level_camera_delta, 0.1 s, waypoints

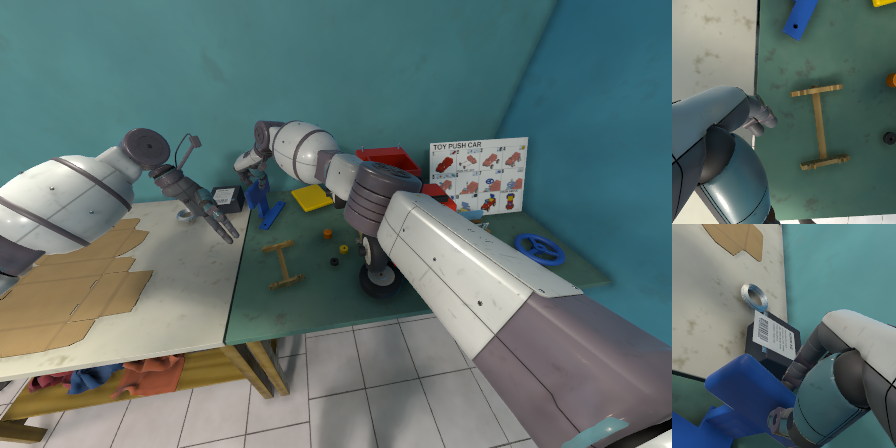R -309 460 752, 1 96 27, -98 -5 22, 6, tips 22 39 153, 24 75 154, 9 55 78. L -291 413 447, 70 50 -51, 24 -84 -48, 119, tips 21 28 143, 30 -144 144, 5 -144 145. Base. Head -9 41. Camera 1412, 0 66 75, 100 0 0

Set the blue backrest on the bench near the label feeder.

R500504500500500500494t504532487i506469486m500500500 L500500499499499499500t500500499i500499500m500499500 B499501500 E499500
